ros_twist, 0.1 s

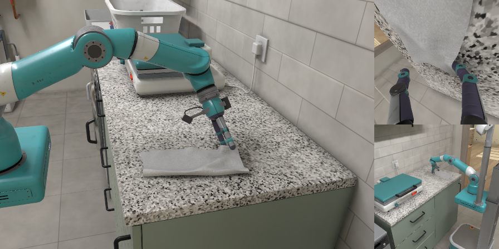R 646 -122 303, 27 -54 -80, 27 84 -48, 87, tips 0 -59 124, 10 33 129, -10 51 127. Camera 308 -814 747, 27 85 -46, 96 -28 4

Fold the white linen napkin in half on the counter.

twist: {linear: {x: 0.003, y: 0.040, z: 0.032}, angular: {x: 0.18, y: 0.03, z: 0.07}}
gripper: {position: 0.106}
thumb: {thumb_x: 0.000, thumb_y: 0.019, thumb_z: -0.001}
index: {index_x: 0.000, index_y: 0.057, index_z: -0.049}
middle: {middle_x: 0.000, middle_y: 0.027, middle_z: -0.028}
